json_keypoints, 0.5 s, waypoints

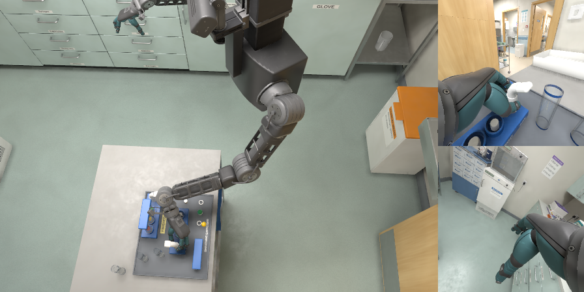R 350 -542 342, 7 1 -100, 80 -60 5, 96, tips 15 -12 123, 21 106 124, 4 106 125, -13 107 122. L 600 376 64, 45 38 -81, 45 -88 -16, 14, tips 23 -34 122, 26 -63 126, 6 -64 124, -10 -43 56. Camera 511 697 1570, -18 -38 -91, -88 48 -3
{"right": {"points": [341.7, -543.2, 461.4, 303.2, -507.1, 339.0, 395.9, -576.6, 344.4], "thumb": [14.9, -12.0, 123.1], "index": [21.1, 105.6, 124.2], "middle": [3.9, 106.3, 125.3], "ring": [-12.5, 106.7, 121.6]}, "left": {"points": [545.9, 330.3, 161.1, 607.6, 361.0, 61.4, 592.5, 390.6, 66.9], "thumb": [23.4, -34.4, 122.5], "index": [25.6, -62.5, 125.6], "middle": [5.8, -63.5, 123.5], "ring": [-10.4, -42.6, 55.8]}}

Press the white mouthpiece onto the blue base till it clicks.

{"right": {"points": [340.5, -544.0, 461.9, 301.8, -508.1, 339.5, 394.7, -577.4, 344.8]}, "left": {"points": [547.1, 330.9, 164.0, 604.6, 366.9, 64.5, 595.4, 384.8, 67.8], "thumb": [19.6, -54.0, 115.7], "index": [22.3, -50.3, 121.5], "middle": [5.5, -53.4, 120.7], "ring": [-10.3, -42.7, 55.7]}}
